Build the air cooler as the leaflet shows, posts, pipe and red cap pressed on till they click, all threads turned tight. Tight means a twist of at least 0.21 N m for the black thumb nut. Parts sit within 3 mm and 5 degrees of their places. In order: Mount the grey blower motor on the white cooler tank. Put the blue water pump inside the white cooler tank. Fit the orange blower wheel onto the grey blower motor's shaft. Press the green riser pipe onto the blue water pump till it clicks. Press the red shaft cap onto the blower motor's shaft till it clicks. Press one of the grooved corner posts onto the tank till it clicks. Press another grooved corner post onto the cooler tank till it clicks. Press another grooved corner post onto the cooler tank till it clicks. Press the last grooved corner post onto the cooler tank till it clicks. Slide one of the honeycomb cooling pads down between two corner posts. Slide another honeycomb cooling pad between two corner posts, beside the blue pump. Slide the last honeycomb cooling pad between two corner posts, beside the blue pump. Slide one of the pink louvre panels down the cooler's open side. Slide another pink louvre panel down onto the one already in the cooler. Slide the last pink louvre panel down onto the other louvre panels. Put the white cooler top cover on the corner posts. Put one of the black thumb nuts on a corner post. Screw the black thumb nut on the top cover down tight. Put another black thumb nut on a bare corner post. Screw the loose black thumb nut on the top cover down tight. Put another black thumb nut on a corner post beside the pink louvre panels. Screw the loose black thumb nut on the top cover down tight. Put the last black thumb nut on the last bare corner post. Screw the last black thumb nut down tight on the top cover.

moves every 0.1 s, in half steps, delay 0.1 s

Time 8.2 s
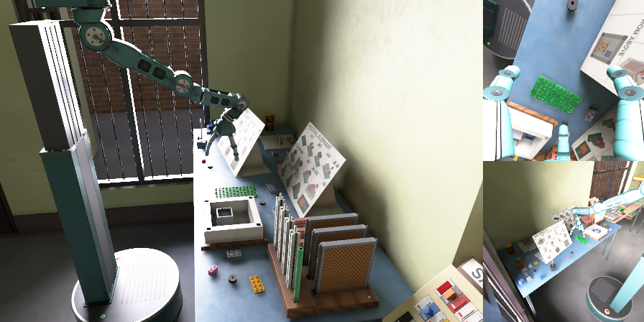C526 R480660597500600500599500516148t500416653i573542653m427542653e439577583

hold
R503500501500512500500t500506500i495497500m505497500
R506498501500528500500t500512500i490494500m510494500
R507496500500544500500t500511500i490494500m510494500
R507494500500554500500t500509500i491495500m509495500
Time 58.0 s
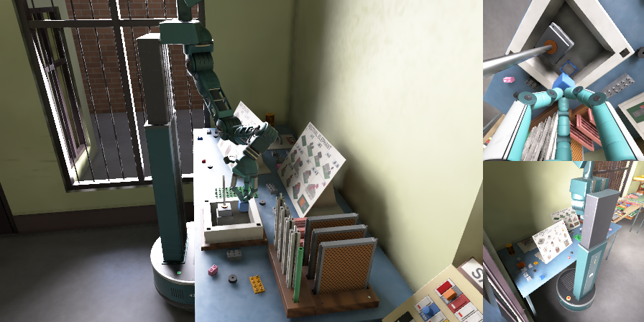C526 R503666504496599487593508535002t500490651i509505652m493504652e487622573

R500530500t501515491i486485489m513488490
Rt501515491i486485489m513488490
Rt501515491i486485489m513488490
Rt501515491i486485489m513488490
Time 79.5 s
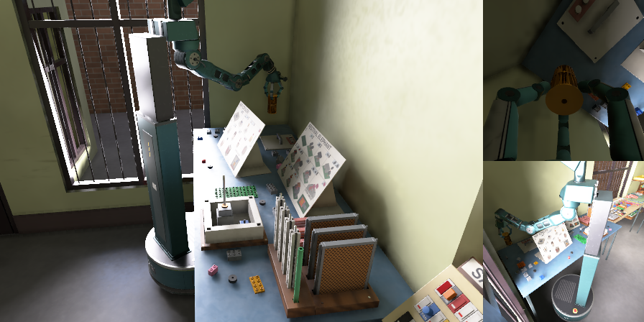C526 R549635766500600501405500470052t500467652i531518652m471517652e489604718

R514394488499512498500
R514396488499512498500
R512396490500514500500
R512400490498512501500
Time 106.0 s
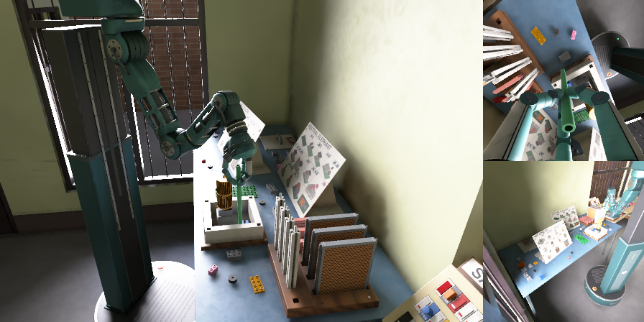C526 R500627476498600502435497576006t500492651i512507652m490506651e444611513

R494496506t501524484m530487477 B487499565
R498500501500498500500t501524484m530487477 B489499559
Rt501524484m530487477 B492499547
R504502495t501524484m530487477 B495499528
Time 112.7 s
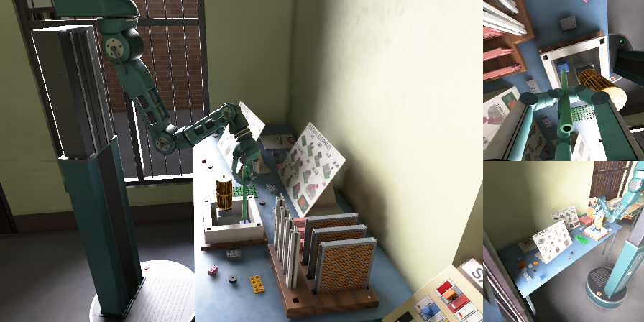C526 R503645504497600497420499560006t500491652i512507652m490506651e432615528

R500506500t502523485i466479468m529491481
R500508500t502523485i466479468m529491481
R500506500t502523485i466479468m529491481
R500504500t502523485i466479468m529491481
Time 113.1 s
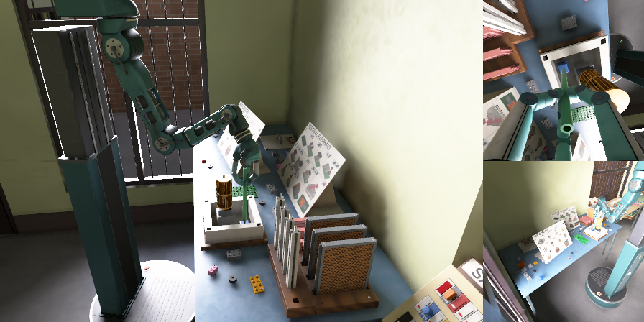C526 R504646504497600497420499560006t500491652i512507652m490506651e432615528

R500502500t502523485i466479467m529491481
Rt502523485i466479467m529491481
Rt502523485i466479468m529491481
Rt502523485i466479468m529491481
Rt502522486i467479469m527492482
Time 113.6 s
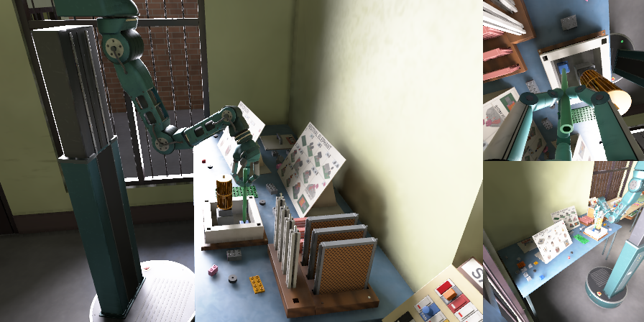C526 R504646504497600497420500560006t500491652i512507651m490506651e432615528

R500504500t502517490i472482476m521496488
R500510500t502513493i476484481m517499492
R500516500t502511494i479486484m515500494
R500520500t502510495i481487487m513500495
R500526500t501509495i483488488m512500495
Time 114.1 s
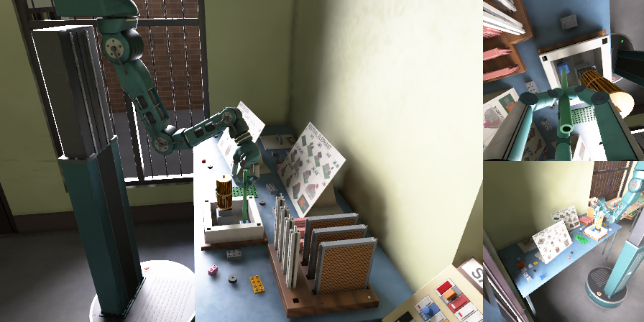C526 R504648504498600497420500560007t500491652i512507651m489506651e431616528

R497536499t501508496i484489490m511500496
R496546501t501508496i486490491m510500496
R498550501t501507496i487491492m511499496
R500546500t501507497i490493494m514497494
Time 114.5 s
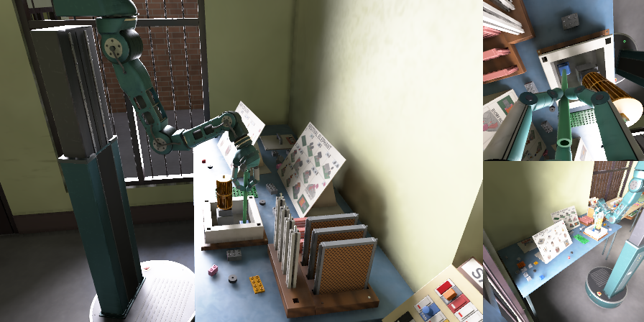C526 R504653504498600497420500561007t500491652i508504649m485509653e429616528

R497540499t501506498i492495496m516496494
R496534501t501505498i493496497m516495493
R496530501i494496497m516495493
R497528499m516495493
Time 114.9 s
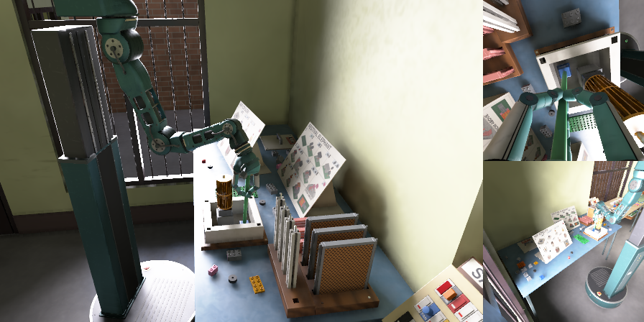C526 R504658504498600497420500561006t500491652i506504648m484509653e428617528

R497530499i494497497m516495493
R496534501t500507496i495497498
R497538502
R495538503
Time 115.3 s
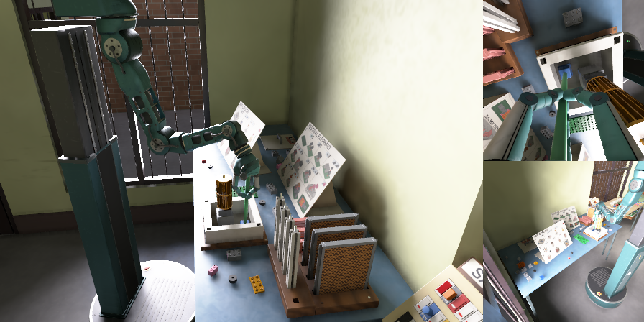C526 R504659503500600498420501560006t500491651i507504649m485509653e428617528

R495538503
hold
hold
R494532502
R494524502
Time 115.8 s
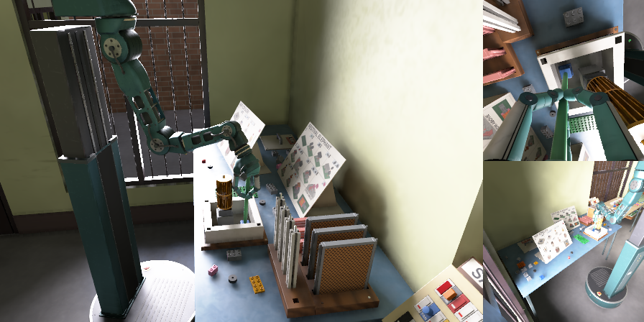C526 R504659503500600498420501560007t500491651i507504649m485509653e428617528

R495518503
R495512503
R494506502
R496500501
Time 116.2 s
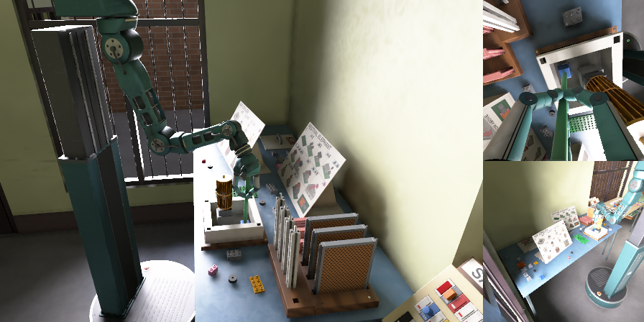C526 R504659504499600498420500561007t500491651i507504649m485509653e428617528

R498494501
R498488501
hold
R500494500
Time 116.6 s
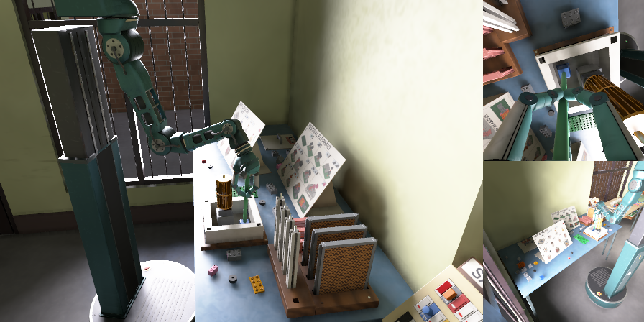C526 R504657504498600498420500560007t500491651i507504649m484509653e428617528

hold
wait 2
R500498500
R500496500
R500498500
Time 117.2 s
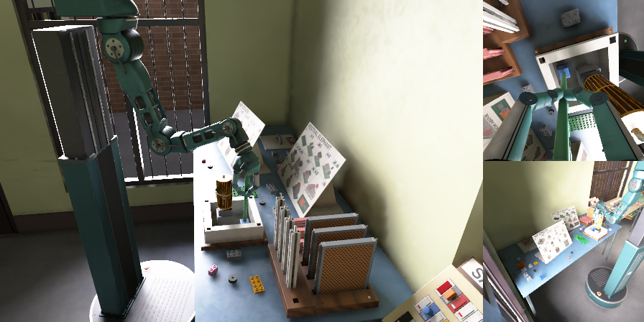C526 R504657504498600497420500560007t500491651i507504649m485509653e428617528

R500504500
R500508500
R499508498
R497508499
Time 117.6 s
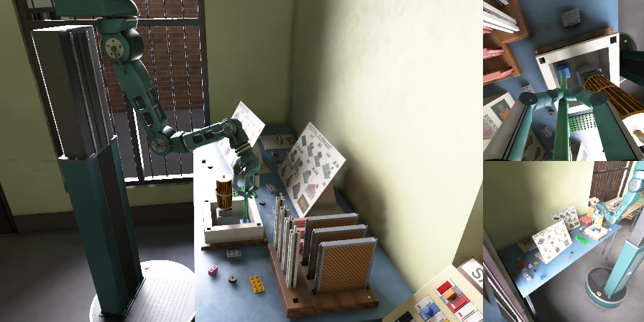C526 R504658504498600497420500560007t500491651i507504649m485509653e428617528

R498508501
R500508500
R500508500
hold
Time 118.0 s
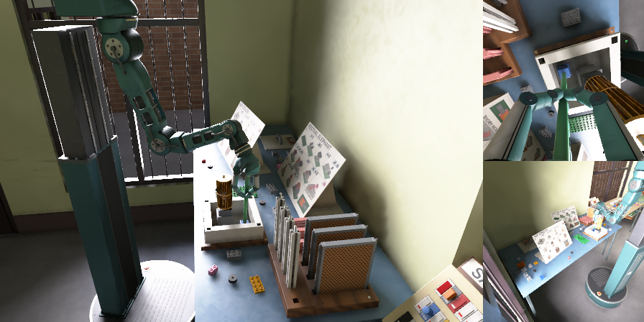C526 R504659504498600497420500560007t500491651i507504649m485509653e428617528

hold
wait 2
R498514501
R498520501
R498526501
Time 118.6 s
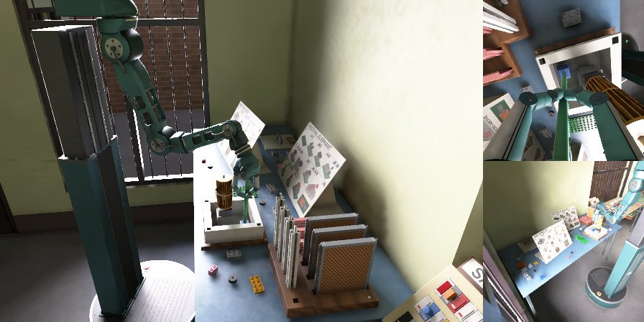C526 R504659503498600497420500560007t500491651i507504649m485509653e428617528

R497532502
R497536502
R497540502
R498540504
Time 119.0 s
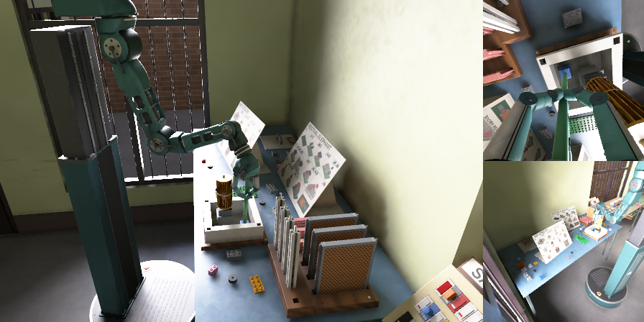C526 R504659503500600497420501560007t500491651i508504649m485509653e428616528

hold
hold
R495532503
R495526503
R496520505
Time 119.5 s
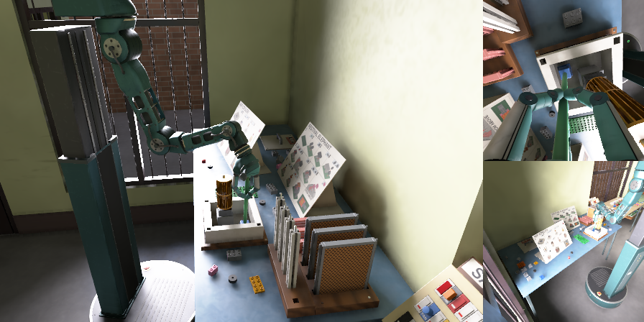C526 R504659503499600497420501560007t500491651i508504649m485509653e428617528

R498512504
R497506502
R497500502
R497494502
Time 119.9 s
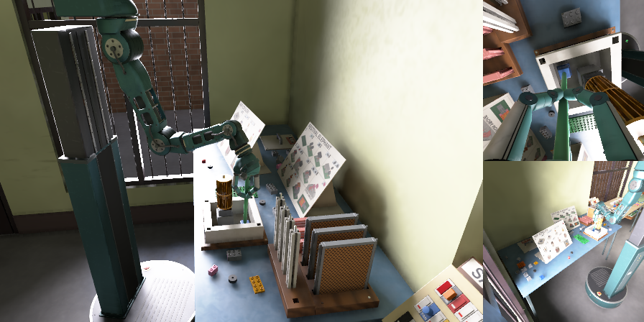C526 R504659504498600498420500560007t500491651i508504650m485509653e428617528

R498488501
hold
R500494500
hold
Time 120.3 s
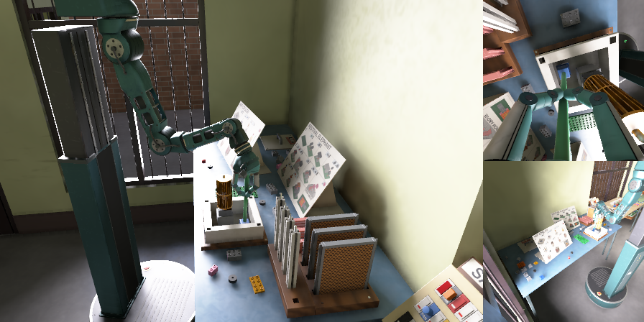C526 R503657504498600497420500560007t500491651i508504650m485509653e428617528

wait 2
R500496500
hold
R500498500
R500504500
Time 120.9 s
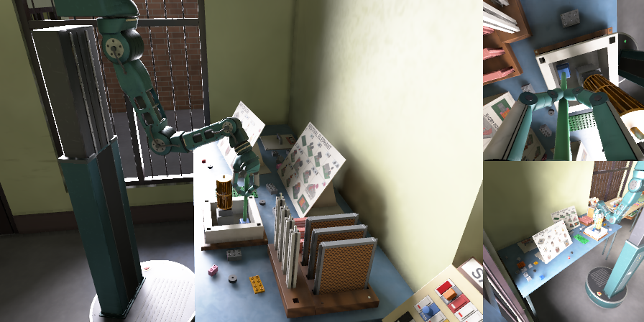C526 R503657504498600497420500560007t500491651i508504650m485509653e428617528

R500508500
R500508500
R500508500
R500508500
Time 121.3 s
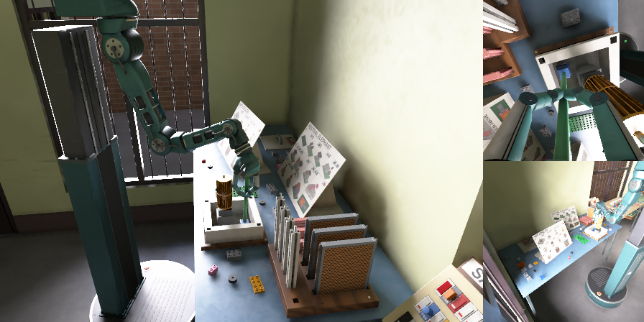C526 R504658504497600497420500560007t500491651i508504650m485509653e428617528

R498508501
R498508501
hold
hold
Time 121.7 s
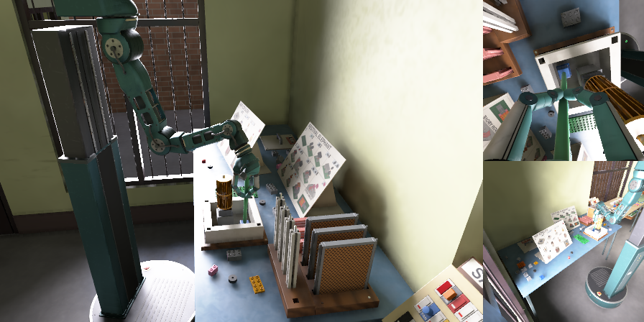C526 R504659504498600497420500560007t500491651i508504650m485509653e428617529

R500506500
hold
R500512500
R498518501
R498524501
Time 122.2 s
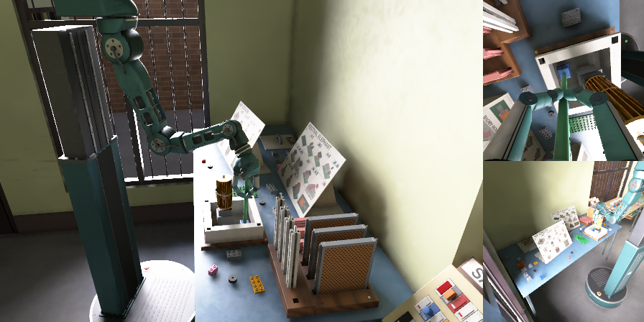C526 R504659503498600497420500560007t500491651i508504650m485509653e428617528

R497530502
R497536502
R497540502
hold
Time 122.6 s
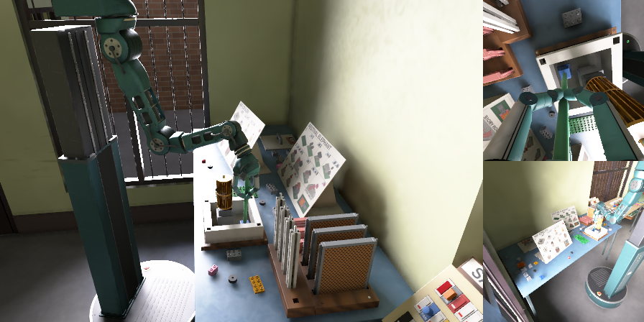C526 R504659503499600497420501560007t500492651i508505650m485509653e428616528

R498540504
hold
hold
R494532506
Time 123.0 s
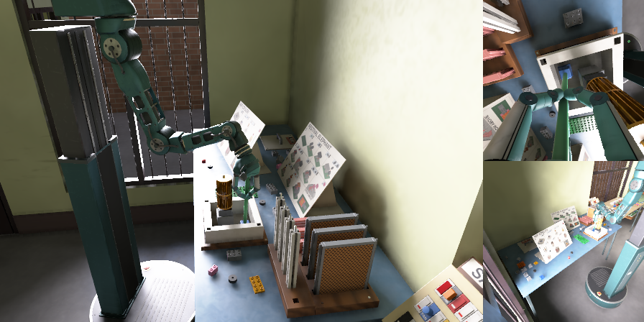C526 R504659503499600497420501560007t500492651i508505650m485509653e429616528

R494526506
R496518505
R497512502
R497506502
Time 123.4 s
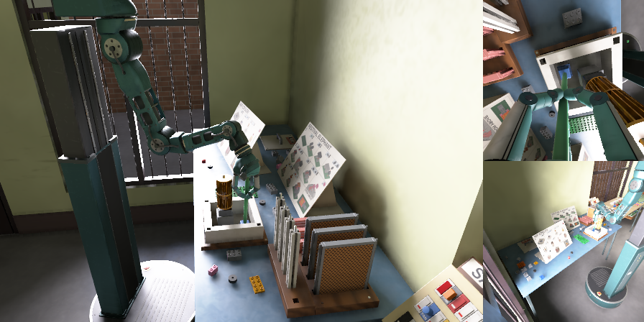C526 R504659503499600497420501560007t500491651i508505650m485509653e428617528

R497498502
R497492502
R498488501
R498490501
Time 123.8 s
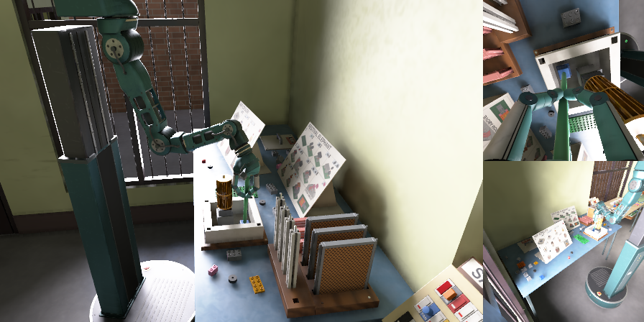C526 R504658504498600497420500560007t500491651i508505650m485509653e428617528

hold
R500498500
hold
hold
hold
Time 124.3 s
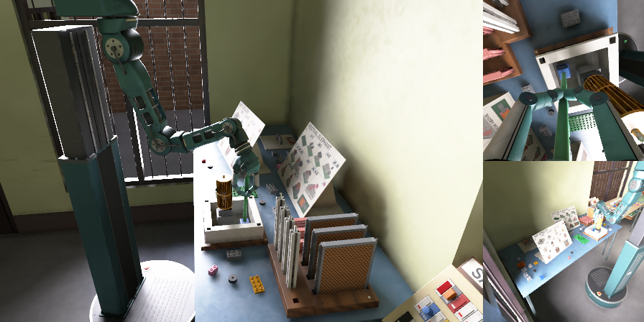C526 R504657504498600497420500560007t500491651i508505650m485509653e428617528

R498498501
R498496501
R500500500
R500504500
R500506500
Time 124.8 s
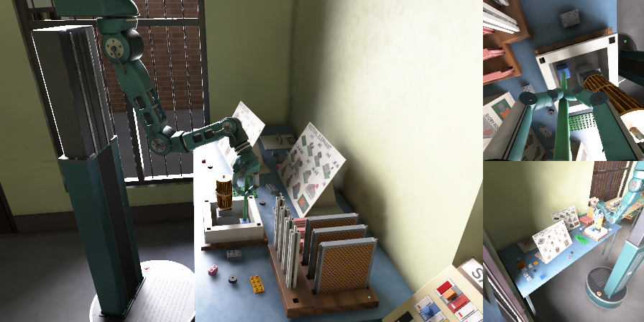C526 R504657504498600497420500560007t500491651i508505650m485509653e428617528

R500508500
R500508500
R498508501
R498508501
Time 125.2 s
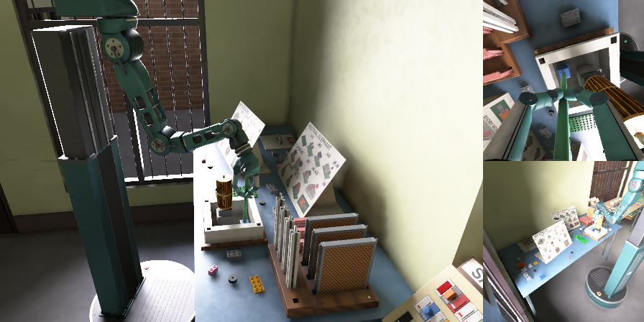C526 R504658504498600497420500561007t500491651i508505650m485509653e428617529

R500508500
hold
hold
hold
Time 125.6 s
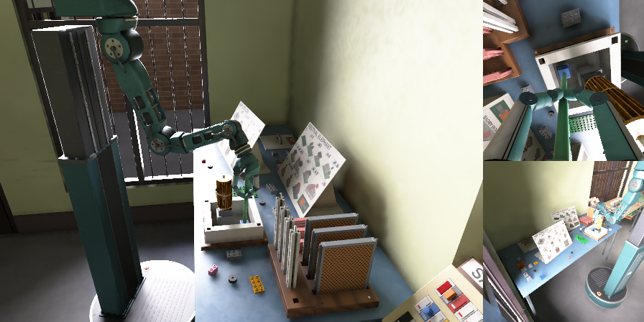C526 R504659504498600497420500560007t500491651i508505650m485509653e428617528

hold
R498512501
R498518501
R498524501
R498530501
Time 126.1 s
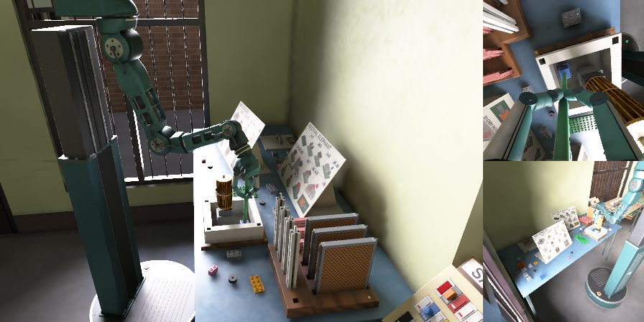C526 R504659503499600497420501560007t500491651i508505650m485509653e428617528

R499534503
R498538504
R498540504
hold
hold
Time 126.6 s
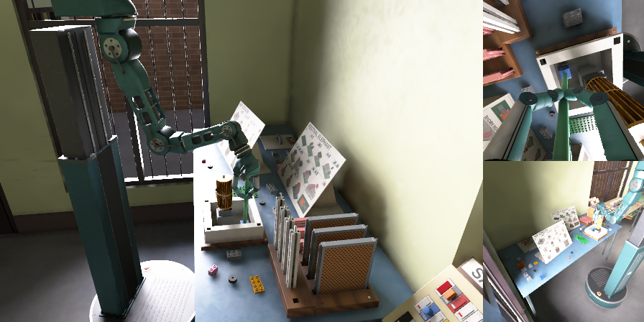C526 R504659503499600497420501560007t500492651i508505650m485509653e428616528

R496534505
R496530505
R496528505
R496524505
R496520505
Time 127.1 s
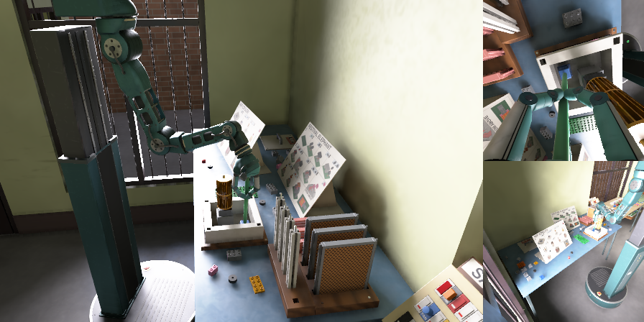C526 R504659503499600497420501560007t500491651i508505650m485509653e428617528

R498516504
R498512504
R497508502
R497504502
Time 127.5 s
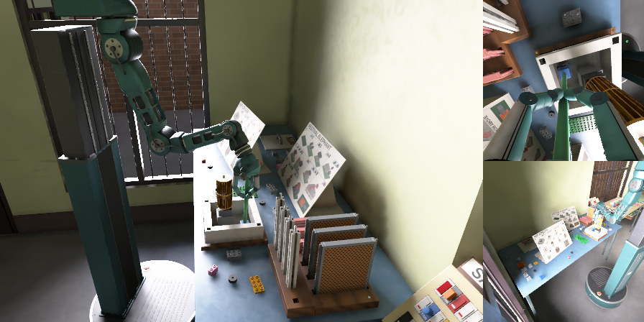C526 R504659503498600497420500560007t500491651i508505650m485509653e428617528

R498502501
hold
R498502501
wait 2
Rt500506498i495497498m510494495
Rt500502499i498499499m504498498
R501500502t500499500i501500500m499500500
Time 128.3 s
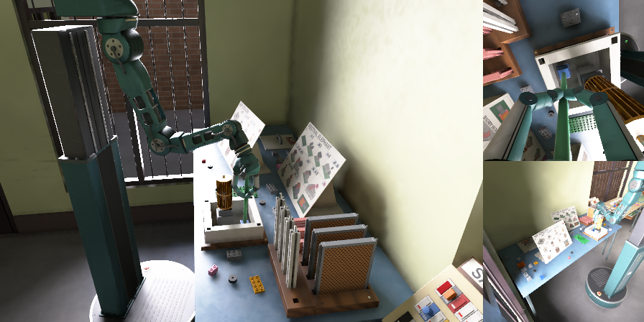C526 R504659504498600497420500560008t500490652i508505650m485509653e428617529

Ri501501500m499501500
Rt500498500i502501500m499501500
R500500500t500498500i502501500m498501500
R500490500t500492499i505503500m496502499
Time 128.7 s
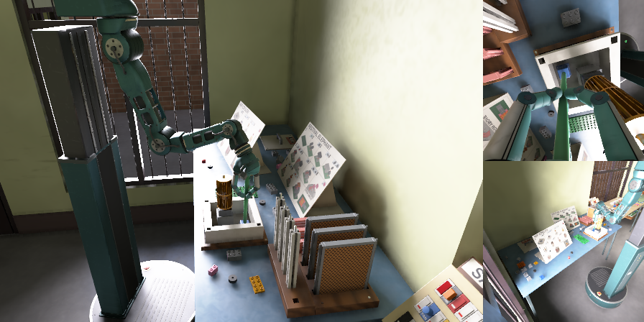C526 R504658504497600497420500560013t500488652i510506650m483510653e428617528

R500478500t500489500i508505501m495503499
R500464500i508505501m498501499
R500450500i506503502
R500430500
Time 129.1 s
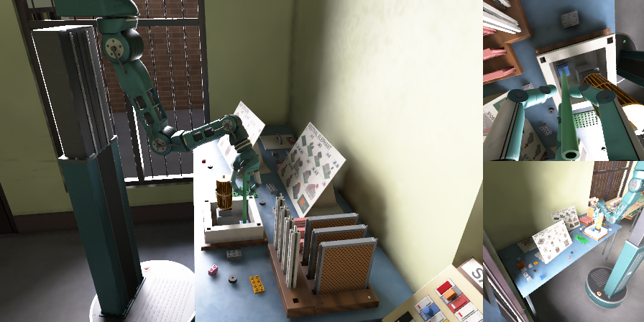C526 R503652504498600497420500561029t500477652i518511651m479512652e430616528

R500412500i502501501
R502404499
R500412500
R500446500
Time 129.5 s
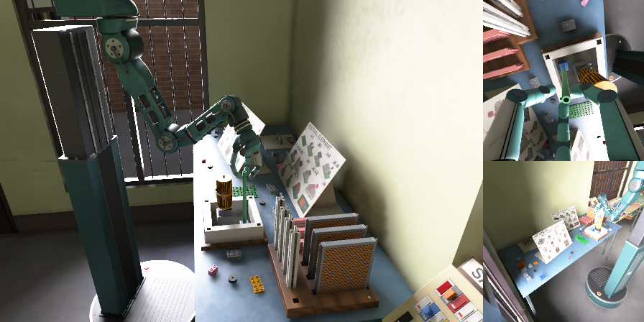C526 R503633504498600497420500560030t500477652i520512652m480512652e437613527

R500480500
hold
hold
R500476500t500498500i502501500m498501500
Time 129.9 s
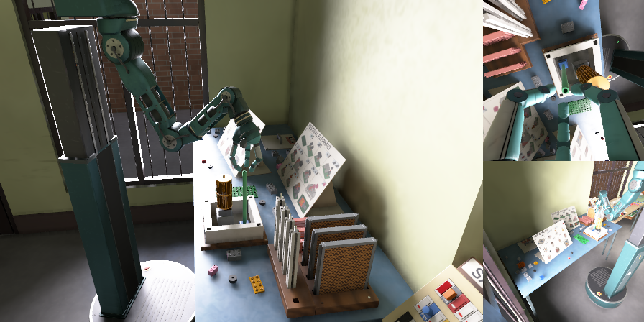C526 R503631504497600497420500560030t500477652i520512652m480512652e439612526

R500456500
R500464500
hold
hold
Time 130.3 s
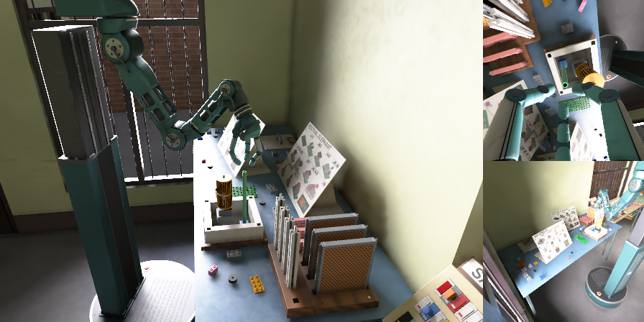C526 R503624504497600497420500560034t500475652i522513652m478513652e442611526

R500500500
hold
B501500507
B502500519
R501500502 B503500533
R502500503 B505500546
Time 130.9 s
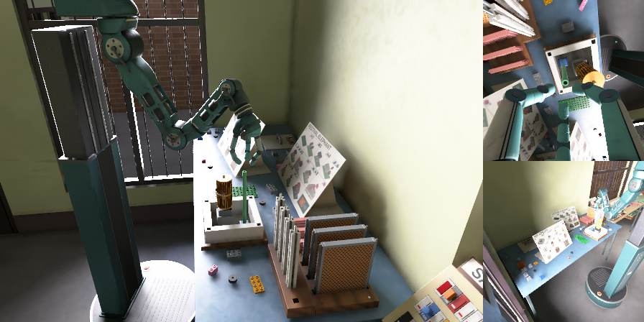C526 R505624507498600497418499558034t500475652i522513652m478513652e444611528

B506500557
B507500567
R501500502 B508501573
R499500503 B509501578
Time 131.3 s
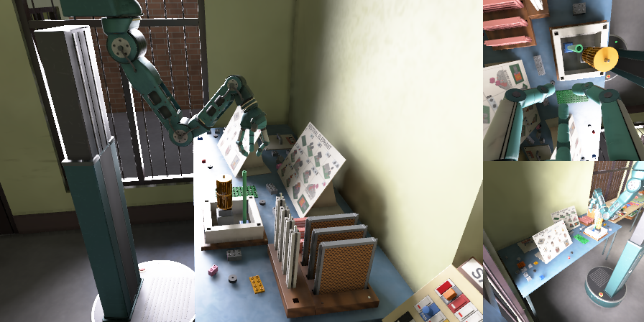C526 R511624529498600497410499543034t500475652i522513652m478513652e447611539

B509501579
B508501579
B508501576
B508501570
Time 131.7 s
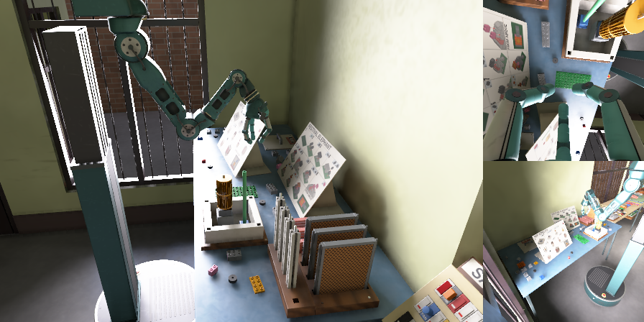C526 R513624558499600496402499522034t500475652i522513652m478513652e448611554

B507500562
B505500552
R501500497 B504500541
B503500528
